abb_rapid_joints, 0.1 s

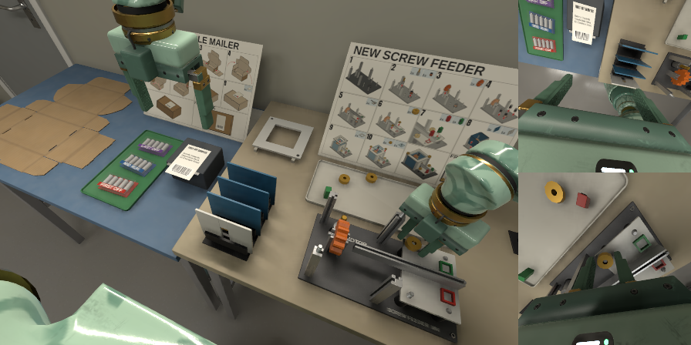R joints 101 35 -116 105 -115 79 -103, 451 -166 917, 0 0 -100, -50 -87 0, 35. L joints 130 63 -108 119 147 -115 92, 394 293 1134, 0 0 -100, 0 -100 0, 110. Torso joints 351. Base. Camera 132 31 1383, 59 26 -76, 39 -92 0
T_ROB_R: MoveAbsJ [100.9,35.5,-115.8,105.0,-115.0,78.9,-103.2], vmax, fine, tool0;
T_ROB_R: g_MoveTo 34.6;
T_ROB_L: MoveAbsJ [130.1,63.3,-108.4,118.9,146.7,-114.7,91.8], vmax, fine, tool0;
T_ROB_L: g_MoveTo 110.0;
Set_torso [351.1];
Set_base [0.0,0.0,0.0];

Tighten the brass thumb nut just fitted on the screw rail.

T_ROB_R: MoveAbsJ [100.9,35.6,-115.8,105.2,-115.1,79.0,-102.8], vmax, fine, tool0;
T_ROB_R: g_MoveTo 16.6;
